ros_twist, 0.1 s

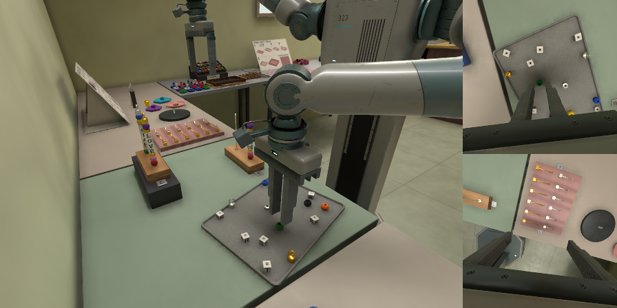R 459 -422 254, 0 0 -100, 0 -100 0, 128. L 663 166 49, -1 0 -100, -14 -99 0, 26. Base. Camera 970 408 400, -53 -70 -47, -78 62 -4

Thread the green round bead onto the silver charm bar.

right_twist: {linear: {x: 0.000, y: 0.000, z: 0.000}, angular: {x: 0.00, y: 0.00, z: 0.00}}
right_gripper: {position: 0.128}
left_twist: {linear: {x: -0.001, y: -0.003, z: -0.002}, angular: {x: 0.00, y: 0.00, z: 0.00}}
left_gripper: {position: 0.026}
cmd_vel: {linear: {x: 0.000, y: 0.000}, angular: {z: 0.00}}
